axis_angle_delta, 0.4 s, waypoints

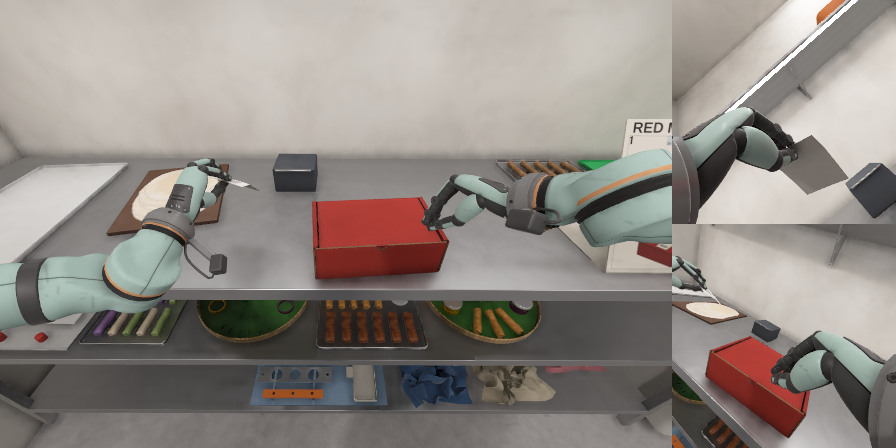R 529 -137 1040, 19 49 -85, 93 18 31, 0, tips 12 35 104, 18 42 105, 3 41 105. L 633 201 1053, 92 -18 -34, -34 6 -94, 0, tips 13 -33 103, 19 -41 105, 4 -45 104. Base. Head 0 24. Camera 206 4 1285, 79 0 -61, 0 -100 0

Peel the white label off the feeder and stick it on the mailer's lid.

right position: 0.4 -0.3 -0.3; rotation: 0.56 0.83 0.05 0.3; gripper: 0.0; thumb: 0.1 0.3 -0.1; index: 0.0 -0.2 -0.1; middle: 0.0 -0.1 0.0
left position: 0.5 -0.4 -0.2; rotation: 0.46 0.89 0.00 0.3; thumb: 0.2 -0.9 -0.3; index: -0.2 0.8 -0.3; middle: -0.1 0.2 -0.1
base: 0.0 0.0 0.0
